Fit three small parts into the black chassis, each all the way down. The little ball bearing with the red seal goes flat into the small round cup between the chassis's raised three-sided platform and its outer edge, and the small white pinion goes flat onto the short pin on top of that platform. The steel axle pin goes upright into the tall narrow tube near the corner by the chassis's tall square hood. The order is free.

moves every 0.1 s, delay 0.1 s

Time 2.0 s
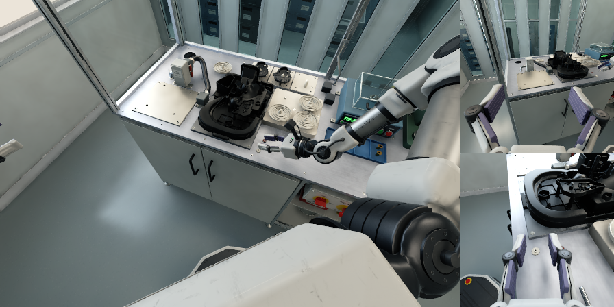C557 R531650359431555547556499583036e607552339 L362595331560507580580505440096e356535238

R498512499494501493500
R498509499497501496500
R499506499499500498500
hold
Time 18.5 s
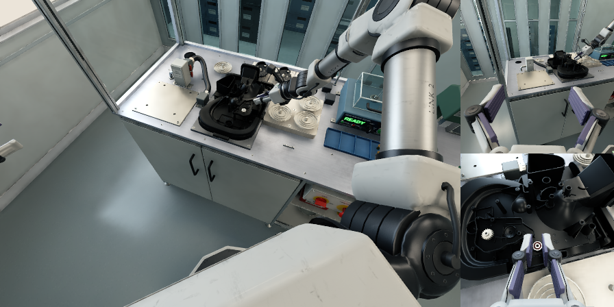C557 R530643410439568542557500582015e578538348 L362595330560507580579506440096e356535238

R501501498505500507500
R502500498505500508500
hold
hold
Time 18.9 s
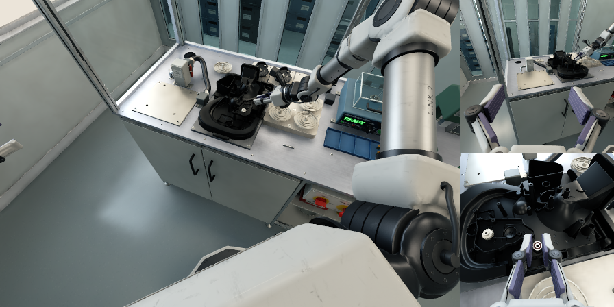C557 R530643410433559546557500582015e580542349 L362595330560507580579506440096e356535238

hold
R500500499500500500510
R501500499500500500508
hold
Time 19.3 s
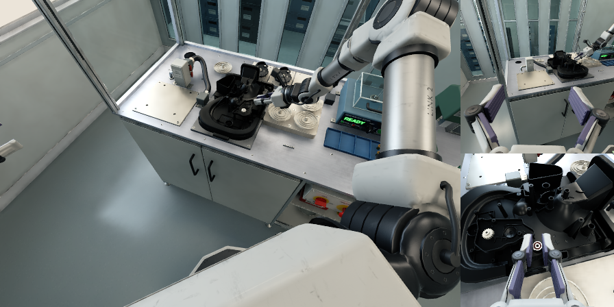C557 R530643410434559546557500582025e580542349 L362595330560507580579506440096e356535238

hold
hold
hold
R504492494500498500500
R508486488500495500500
